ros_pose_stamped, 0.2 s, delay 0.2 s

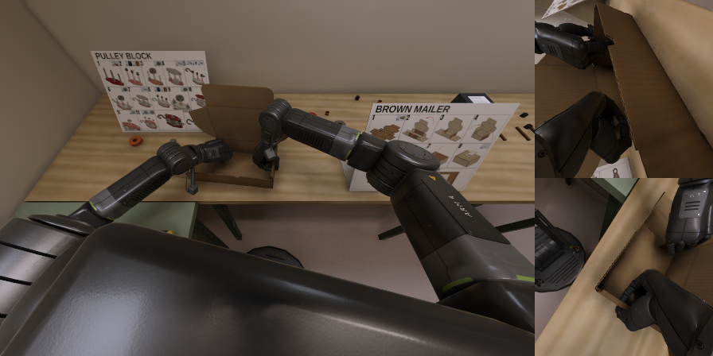R 408 81 54, 6 -48 -88, -10 87 -48, 0, tips 17 37 122, 16 58 123, 6 45 63, -10 42 57, -22 41 51. L 435 293 42, 60 30 -74, -42 91 2, 0, tips 18 -37 107, 19 -50 108, 6 -45 63, -10 -43 56, -21 -42 51. Base. Head 14 59. Camera 57 18 595, 49 12 -86, 24 -97 0
right_pose: {position: {x: 0.4085, y: 0.0807, z: 0.0544}, orientation: {x: -0.058, y: 0.967, z: -0.247, w: 0.014}}
right_gripper: {position: 0.0000}
right_thumb: {thumb_x: 0.0167, thumb_y: 0.0370, thumb_z: 0.1215}
right_index: {index_x: 0.0163, index_y: 0.0584, index_z: 0.1231}
right_middle: {middle_x: 0.0064, middle_y: 0.0453, middle_z: 0.0634}
right_ring: {ring_x: -0.0103, ring_y: 0.0425, ring_z: 0.0567}
right_little: {little_x: -0.0222, little_y: 0.0415, little_z: 0.0513}
left_pose: {position: {x: 0.4349, y: 0.2929, z: 0.0416}, orientation: {x: -0.199, y: 0.911, z: 0.087, w: 0.351}}
left_gripper: {position: 0.0000}
left_thumb: {thumb_x: 0.0175, thumb_y: -0.0365, thumb_z: 0.1065}
left_index: {index_x: 0.0193, index_y: -0.0501, index_z: 0.1083}
left_middle: {middle_x: 0.0065, middle_y: -0.0449, middle_z: 0.0627}
left_ring: {ring_x: -0.0097, ring_y: -0.0430, ring_z: 0.0560}
left_little: {little_x: -0.0214, little_y: -0.0421, little_z: 0.0513}
base: {forward: 0.0000, left: 0.0000, turn_left: 0.000}
head: {pan: 0.238, tilt: 1.038}

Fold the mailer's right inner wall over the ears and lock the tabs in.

right_pose: {position: {x: 0.4089, y: 0.0777, z: 0.0549}, orientation: {x: -0.060, y: 0.996, z: -0.064, w: 0.001}}
right_gripper: {position: 0.0006}
right_thumb: {thumb_x: 0.0166, thumb_y: 0.0521, thumb_z: 0.1166}
right_index: {index_x: 0.0192, index_y: 0.0405, index_z: 0.1161}
right_middle: {middle_x: 0.0063, middle_y: 0.0453, middle_z: 0.0633}
right_ring: {ring_x: -0.0103, ring_y: 0.0430, ring_z: 0.0562}
right_little: {little_x: -0.0220, little_y: 0.0415, little_z: 0.0508}
left_pose: {position: {x: 0.4330, y: 0.2926, z: 0.0337}, orientation: {x: -0.198, y: 0.913, z: 0.089, w: 0.346}}
left_thumb: {thumb_x: 0.0219, thumb_y: -0.0604, thumb_z: 0.0886}
left_index: {index_x: 0.0245, index_y: -0.0291, index_z: 0.0903}
left_middle: {middle_x: 0.0064, middle_y: -0.0449, middle_z: 0.0627}
left_ring: {ring_x: -0.0102, ring_y: -0.0424, ring_z: 0.0560}
left_little: {little_x: -0.0212, little_y: -0.0415, little_z: 0.0509}
head: {pan: 0.238, tilt: 1.036}
